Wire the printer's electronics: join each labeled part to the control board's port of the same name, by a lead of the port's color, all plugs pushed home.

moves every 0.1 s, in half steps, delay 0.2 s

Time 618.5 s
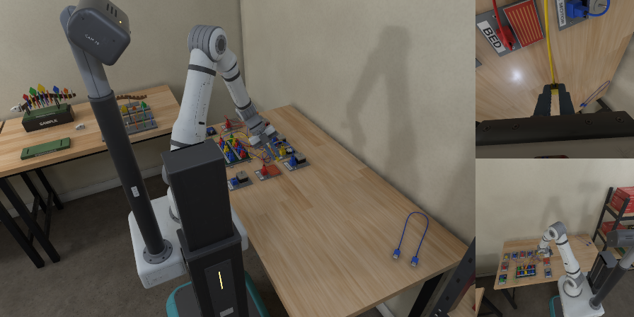C536 R524693517553580471585452521012e469567492

R478498640535514481500
R478500640537514482500
R478496640541516483500
R477494639544518486500
R477492637546520487500
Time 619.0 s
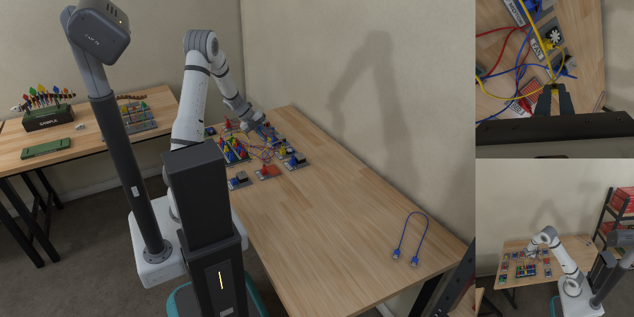C536 R518691553564576489576435492012e463574505

R477492637545520489500
R478492640547520491500
R478492640550520492500
R477492637552522493500
R477492637554522495500
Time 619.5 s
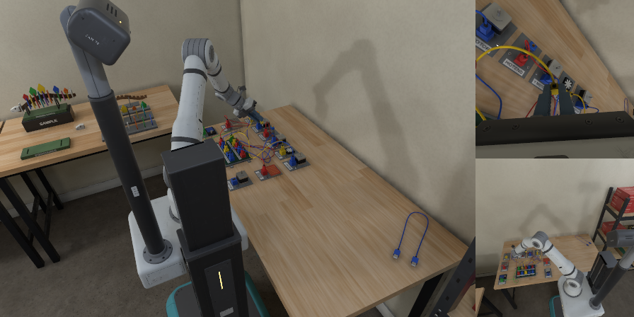C536 R512689590570571507564440452012e457585519

R477492639555522498500
R479492638556522500500
R479494632556522502500
R482498622554520502500
R484512602546518501500
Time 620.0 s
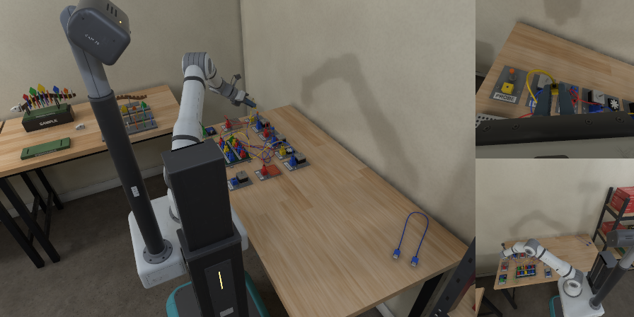C536 R506687625575562524550472418012e453602532

R489526578537514503500
R494542546526512504500
R500548521516510503500
R502546507508506502500
R501536502
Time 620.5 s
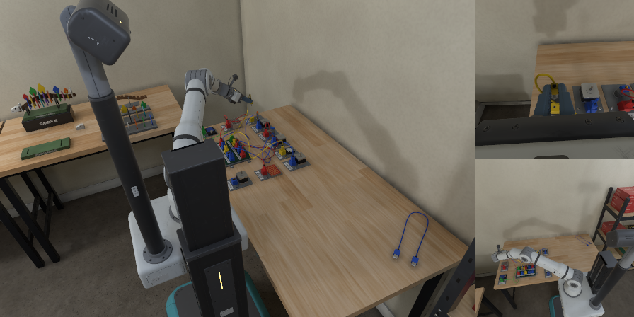C536 R503694642577556531538498408012e451621541

R502520499
hold
hold
hold
hold
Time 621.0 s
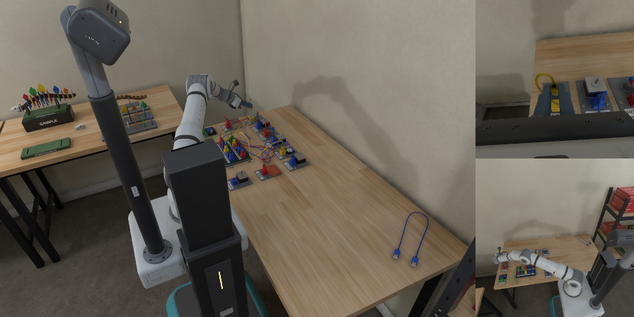C536 R503699642577556531538500407012e451624542

R498508501500502500500
R496518501
R496532501
R498540499
R500540500
R499530502
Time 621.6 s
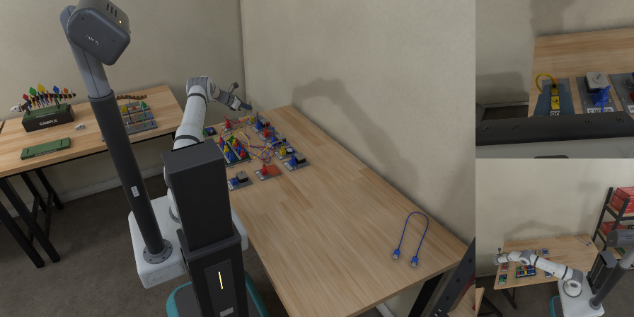C536 R502705643577556530537500407012e451628543

R500520500
R500514500
R501512498
R501514498
hold
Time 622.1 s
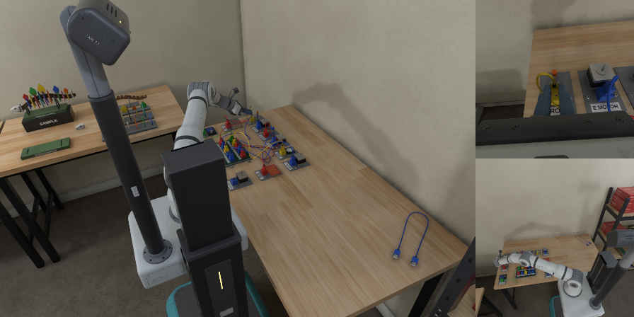C536 R502710643577556531537500407012e451632544

R502508501
hold
hold
R502510501
R502516501
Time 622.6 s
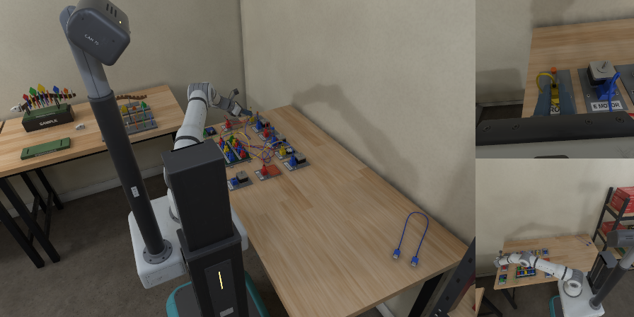C536 R502712643577556530537500407012e451633544

R502522501
R502526501
hold
R502520501
hold
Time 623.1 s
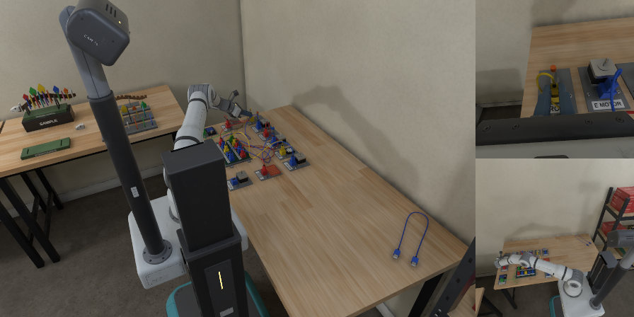C536 R502713643578555531537500407012e450635545

hold
R502512501
R502504501499500502510
R502502501499500502509
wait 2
R498494499
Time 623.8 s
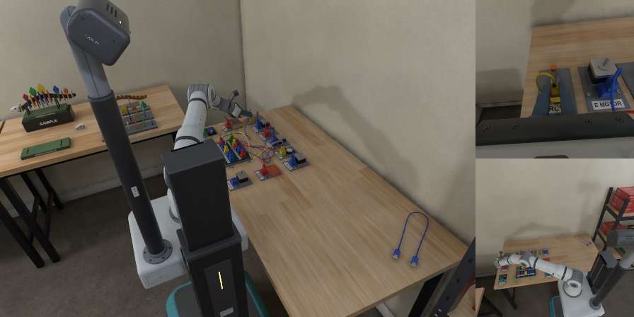C536 R502714643578555531537500407022e451635545

R490480497
R481462492500498500510
R472438487498492499500
R472422483497484497500
R480420469493478496500
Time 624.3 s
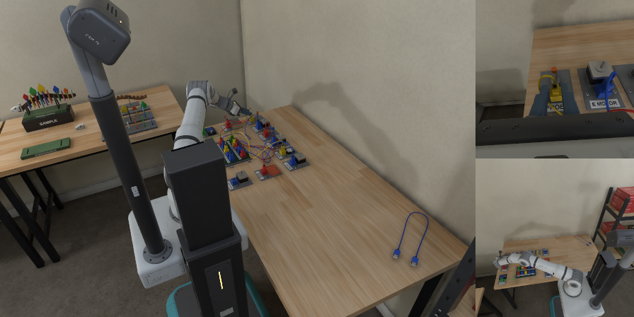C536 R499707641577555532539500408027e449627543

R494434450490474497500
R521454425486474498500
R544472403482474499500
R561488387479474502500
R566496380479476506500
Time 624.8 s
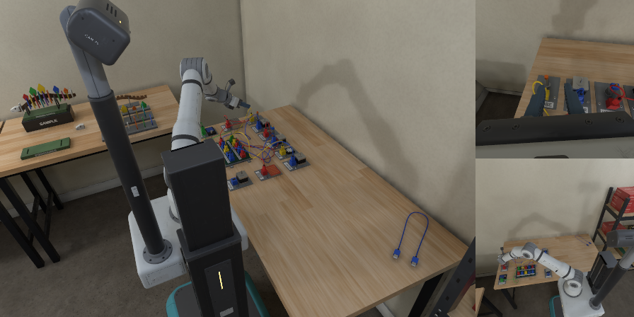C536 R500692626570557543558490419031e452599530

R565500375481478509500
R566502374483478509500
R566502374484482512500
R567502374483486514500
R566502374487490517500
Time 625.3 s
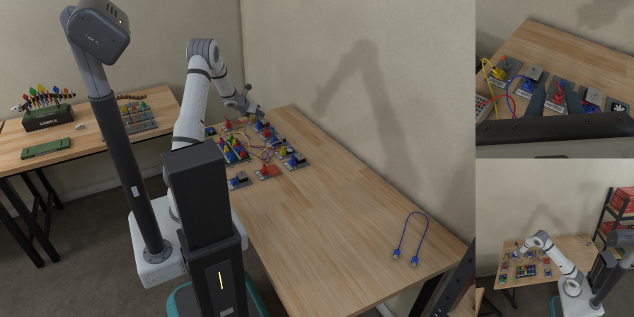C536 R517692594556569546574483435031e465580511

R566504374488496519500
R566504372491504522500
R565504376494510525500
R562506379500514529500
R558506384503516532500
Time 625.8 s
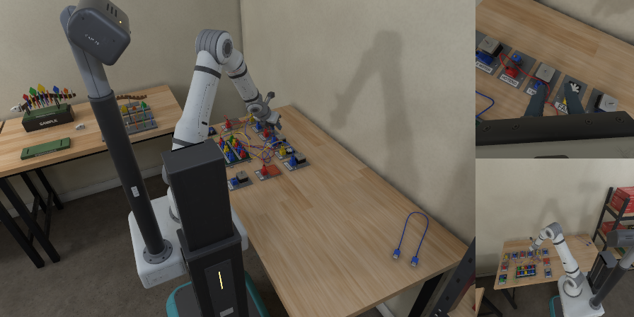C536 R534692562541582540578491438031e477570493

R558504384505518531500
R559504382505518526500
R561506381502514521500
R561510381500508521500
R563520381496504520500
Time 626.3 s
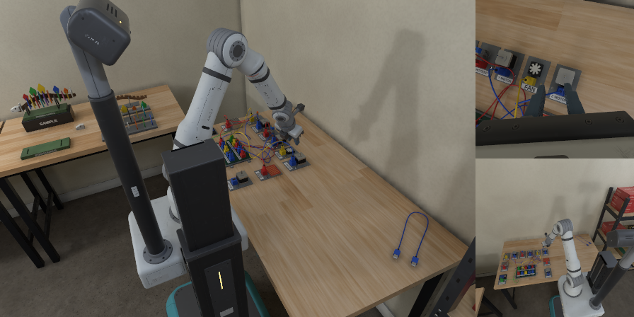C536 R549693531525589539568512428031e487568477

R561528381494500519500
R558542386492496519500
R555552389490494520500
R554550391490492520500
R556540392488490517500
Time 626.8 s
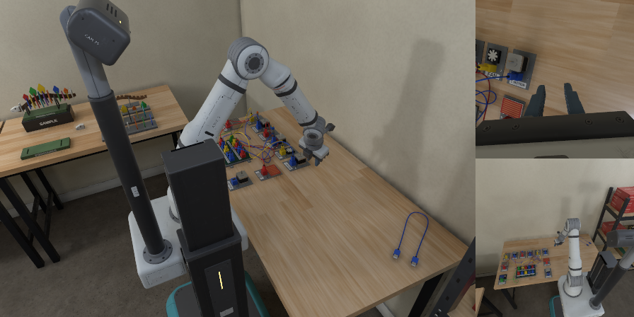C536 R564701501508594534566521427031e504574465

R557524388487490515500
R561512383486490512500
R562502379484490510500
R562502377483488509500
R562502377478488510500
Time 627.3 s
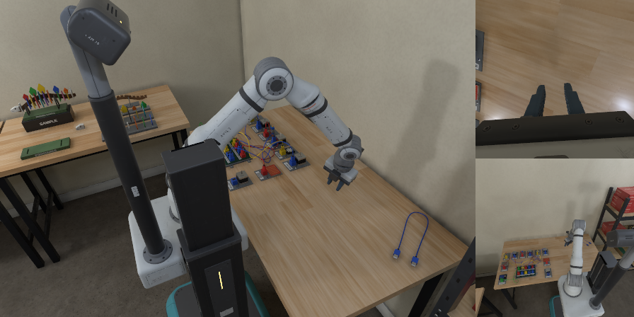C536 R579707471493597524569522431031e518585452

R565502375476490510500
R565500375472490508500
R563500375470490510500
R565502376468492509500
R564502377467494507500
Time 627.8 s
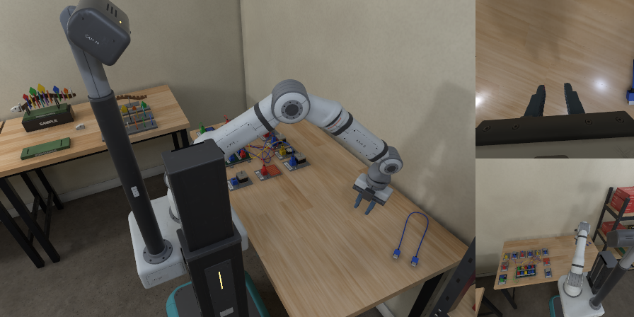C536 R595707438482598501574514434031e528599442

R559502388467496505500
R551504402469498505500
R539518426475500505500
R525532451479498506500
R513538477485498508500
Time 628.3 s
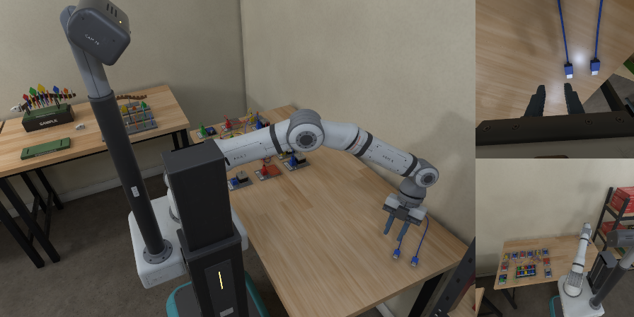C536 R609709411476594476574502433031e538619435

R506536494489498507500
R502524499495498503500
hold
hold
R504500507498496501500
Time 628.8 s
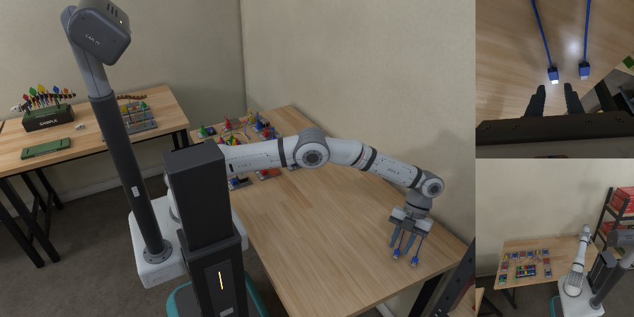C536 R611716407472591468575500434031e541630436

R509502513495494503500
R510504516495492503500
R510504514495492503500
R509508513495492503500
R509510513494494505500
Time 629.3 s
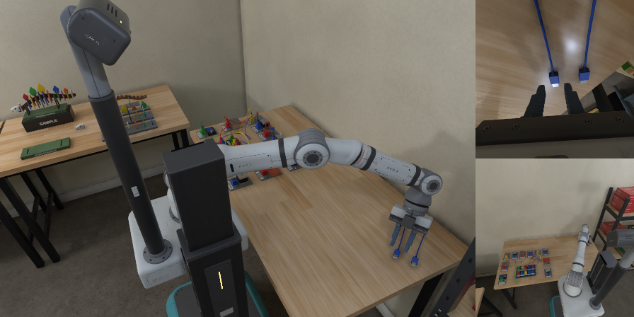C536 R613716410472589464579499438031e542633439

R505514506494494505500
R500518500496496505500
R499520498
R498520499
R498512499498498499500
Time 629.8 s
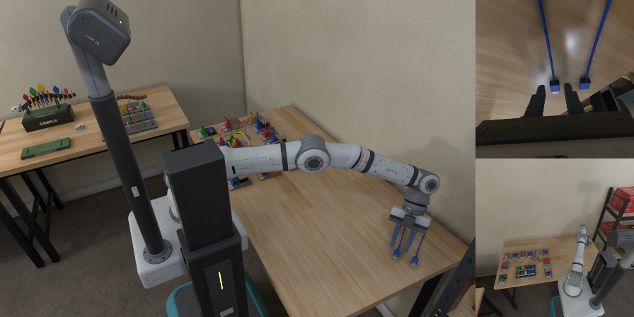C536 R614720411471586459581500442031e543640441

hold
R500500500
R500500500500500500469
R500500500
hold
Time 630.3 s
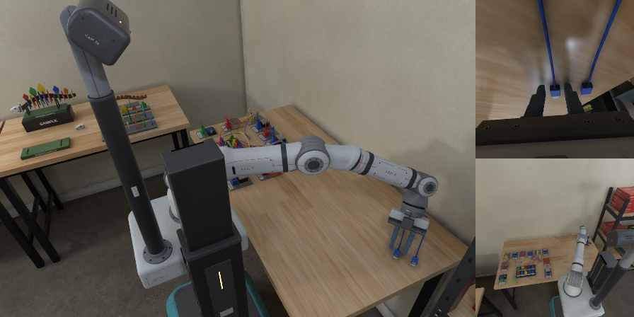C536 R614722411471586458582499442029e543640441

hold
hold
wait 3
R500480500
R499460502502498501500
R494440505505488506500
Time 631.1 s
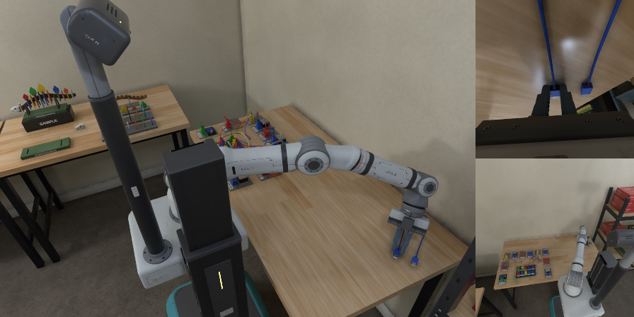C536 R613722411471586458582499442016e543640441

R482438511507478511500
R463446526509470519500
R442462539510466528500
R429478547511464533500
R424486550512464535500
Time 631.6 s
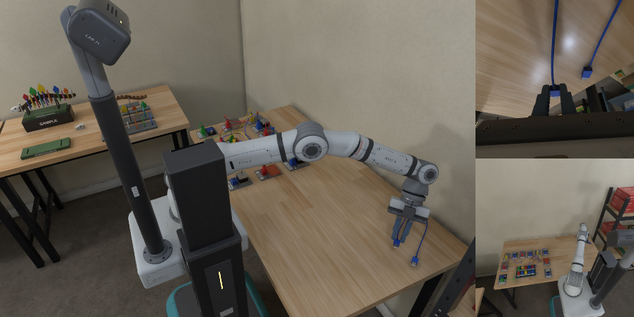C536 R608708415470586458590511457016e539622444

R421488553514462536500
R421488553514462536500
R421488553512462535500
R424488552512462535500
R424488552515462534500
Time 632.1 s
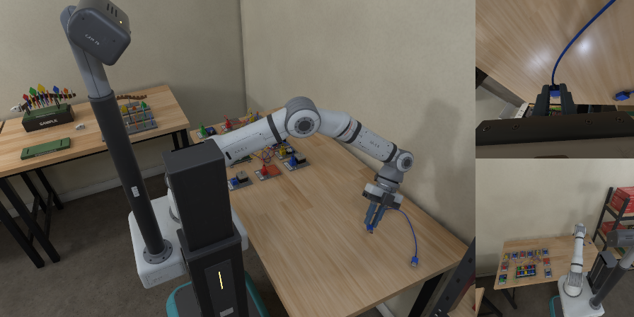C536 R588705428459579455590542492016e533608452

R424488552515462534500
R424488552515460534500
R426488553513460533500
R426488551513460533500
R426486551513462533500
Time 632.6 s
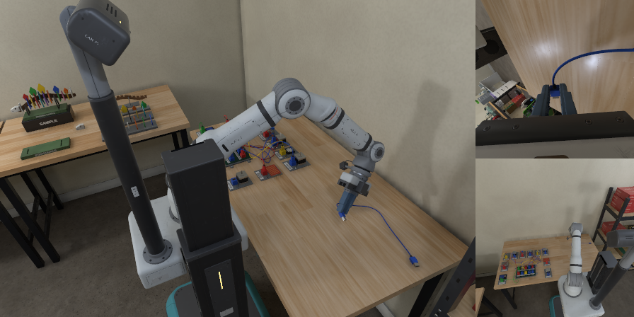C536 R569702441454572448570565528016e526598462

R427488549513462533500
R427488549513460533500
R427488549513460533500
R429488549513460533500
R430488550511458533500
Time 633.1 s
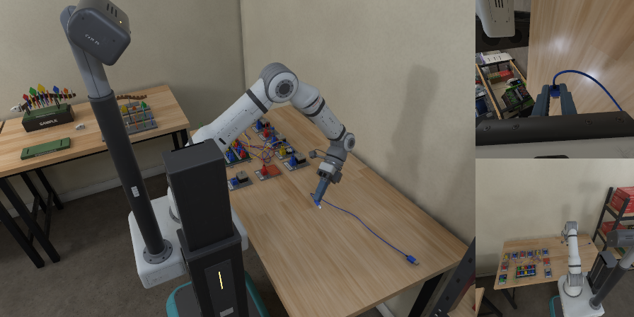C536 R550699454454565439534576555016e518591472

R431488548511458533500
R431488548509458532500
R432490546509458532500
R434490547507458533500
R435490547507456533500
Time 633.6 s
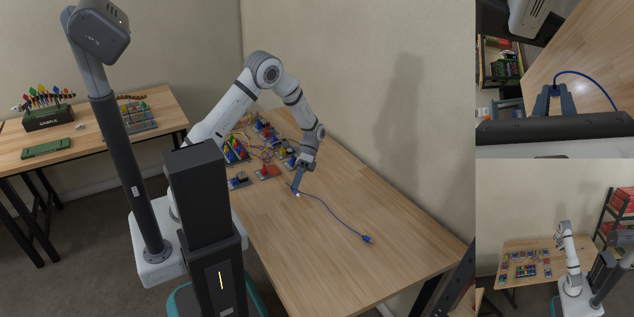C536 R532696467461558428488574567016e507585484

R436490545505456531500
R436488545505456531500
R438490546503456530500
R438490546503454530500
R438490546501454530500
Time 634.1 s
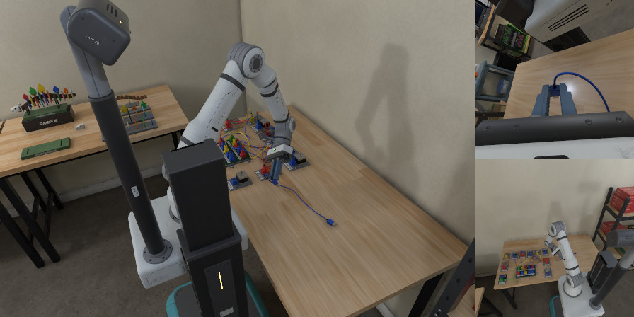C536 R515693479477553418443560556016e494582496

R438490546501454530500
R440490547500452529500
R442490547500452527500
R439490548500452527500
R439492548500452527500
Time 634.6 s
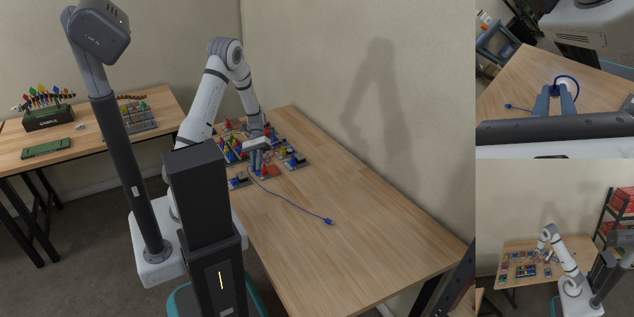C536 R499691491500550413412540524016e476579506

R439492548498452527500
R441494549498454527500
R444502548497456524500
R449512543493460523500
R464528529487470521500
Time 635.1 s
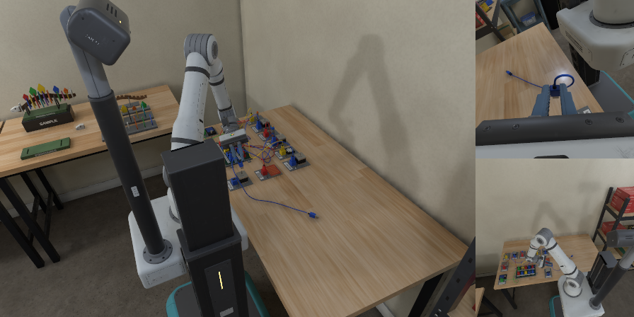C536 R484689504524552418403518483016e457577510

R481540513485480521500
R495544503490490514500
R500536500
R500520500498500499500
hold
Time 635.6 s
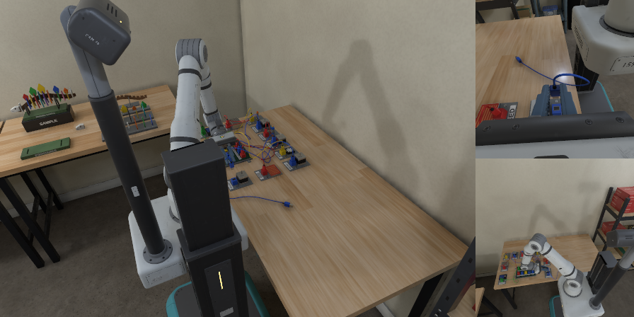C536 R477697509533549419407500462016e453585519

R500500500500500500500
hold
hold
R504508501
R506520502
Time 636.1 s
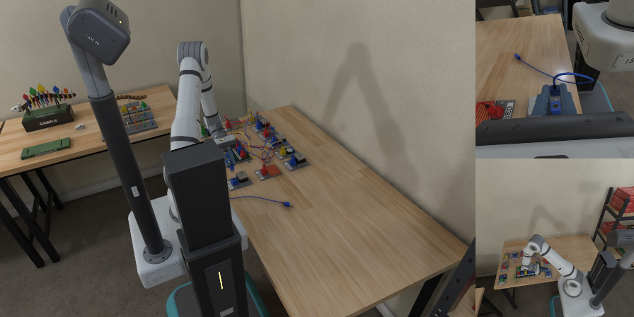C536 R477699509533549419407500462016e453586520

R506532502
R502538501
R500538500
R500532500
R500524500
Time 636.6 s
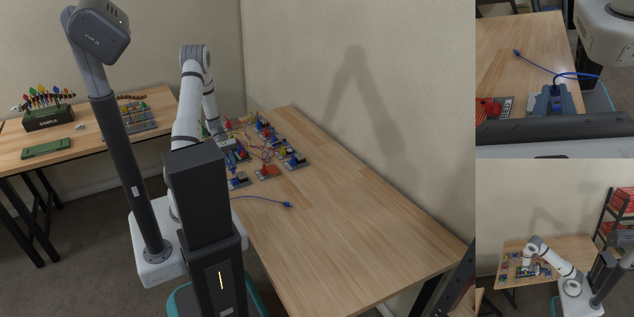C536 R478706509533548419407500462016e454592525

R500518500
R500514500
R499516502
hold
R500508500
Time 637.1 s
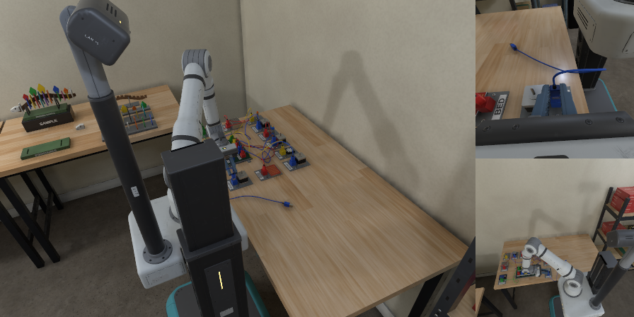C536 R478711509533548419407500462016e454595528

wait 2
R500504500
R500502500503500503510
R500502500503500503508
R500500500502500501500
R500500500
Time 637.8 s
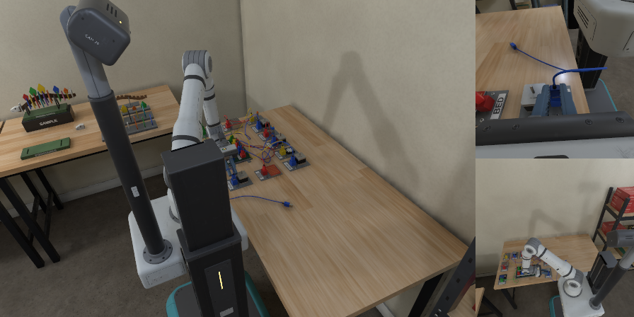C536 R478712509533548419407500462020e454596528

R500496500
R502482494
R503468490
R503476490
R501494496
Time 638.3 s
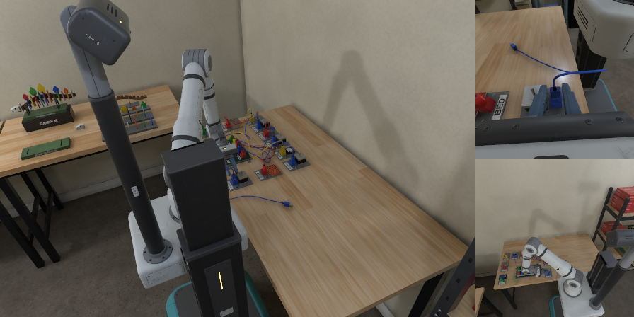C536 R478708509533549419407500462024e454592526

hold
hold
R500500500500500500486
hold
hold
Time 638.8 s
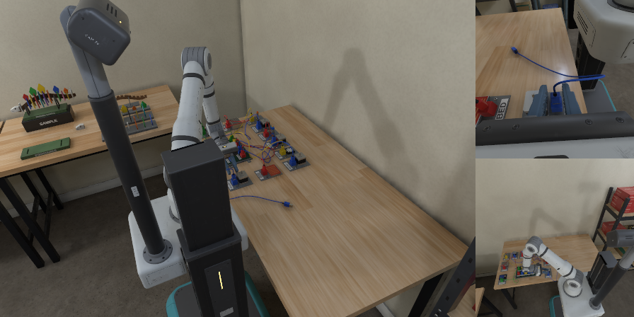C536 R479708508533549419407500462024e455592525

hold
hold
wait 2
R500506500
R500512500
R500516500
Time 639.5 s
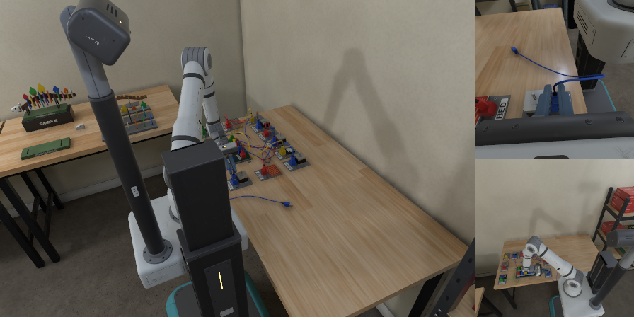C536 R479708508533549419407500462009e455592525

R500518500
R502524501
R502524501
R502522501
hold
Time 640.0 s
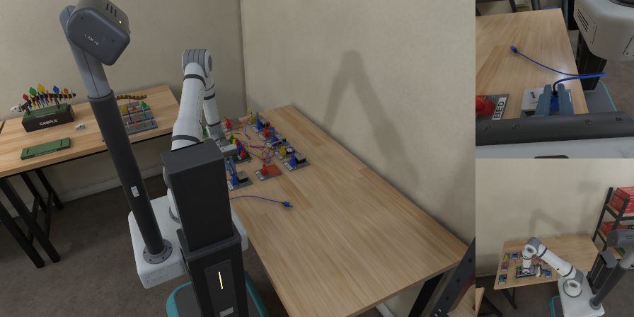C536 R479710508534547418407500462009e455595528

hold
hold
R498498508507500504516
R495474517
R492454520510504503500
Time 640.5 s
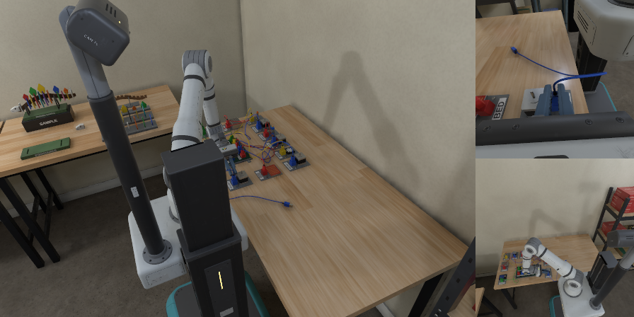C536 R478710509533547418407500462009e454595527

R489450522515510505519
R489458522527520506500
R490464520537532509500
R493466515543538509500
R501470511543540509500
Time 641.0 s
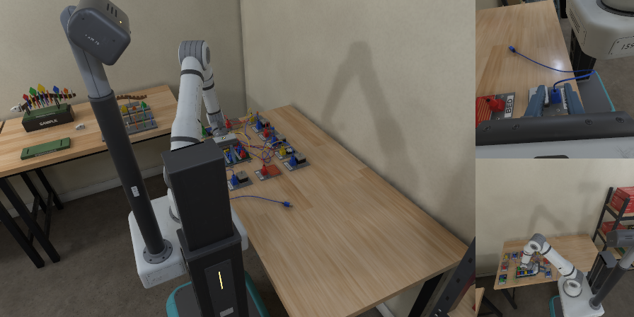C536 R476699514520563425403502475031e456581515

R508476500539544508500
R517484491536548507500
R524490484532550505500
R524496482530552503500
R525498480529554502500
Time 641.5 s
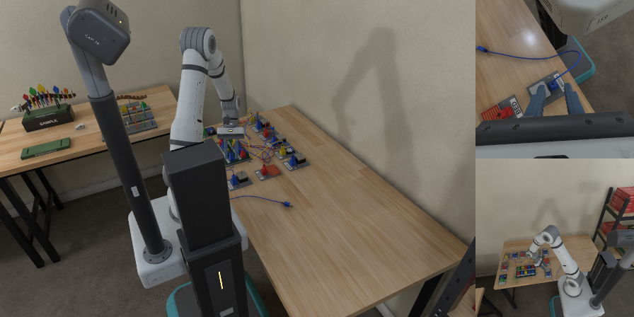C536 R479694513490585449401497515031e464567495

R529500480527554500500
R531502480525554499500
R531504480524554497500
R532504478520554496500
R534504479519554493500
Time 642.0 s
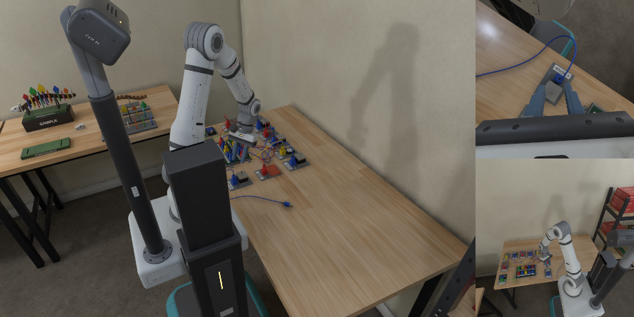C536 R486694508472594481420488558031e470562479

R537506480519554491500
R542506479518556489500
R546506480516556488500
R549508482514554488500
R554510481511554485500
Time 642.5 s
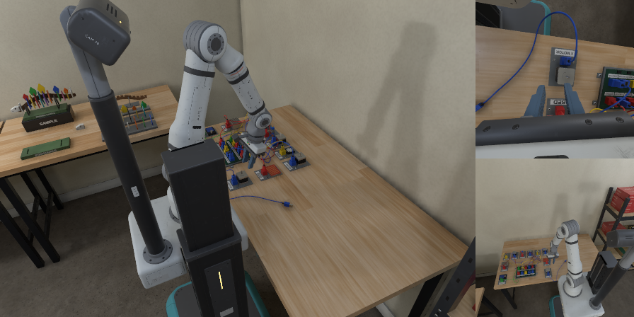C536 R496695503478597510456481588031e471559468

R556514479509554484500
R558516476505554483500
R561520471502552480500
R567526464497548476500
R572530455491542474500
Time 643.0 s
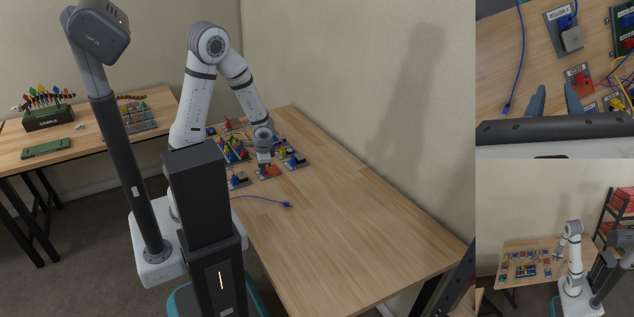C536 R510699497501597523498477597031e474559464

R581526445485534468500
R588520437479528460500
R585512432477532460500
R576508429477538466500
R548518433477538474500
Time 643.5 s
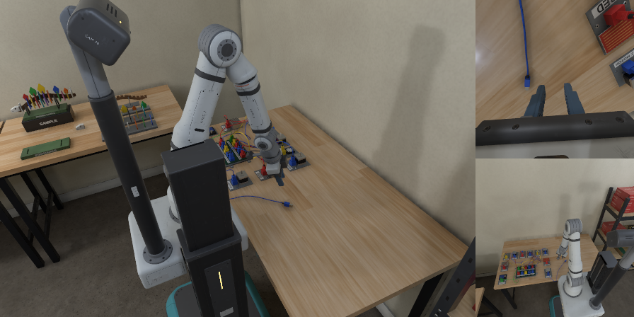C536 R531705482534594505524486596031e483562466

R516532442476536484500
R493540462478526491500
R486536479483516495500
R488522492490506499500
hold
